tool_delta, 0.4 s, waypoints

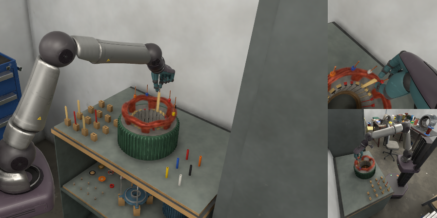R 31 694 1257, 1 100 9, 45 -8 89, 4, tips 15 34 124, 16 61 125, 6 44 73, -10 41 65, -22 40 58. Base. Camera 951, 4 54 84, 100 -7 0

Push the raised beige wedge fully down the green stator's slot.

R502482522507496477496t499503500i500497500m500499501r500499501l501500501
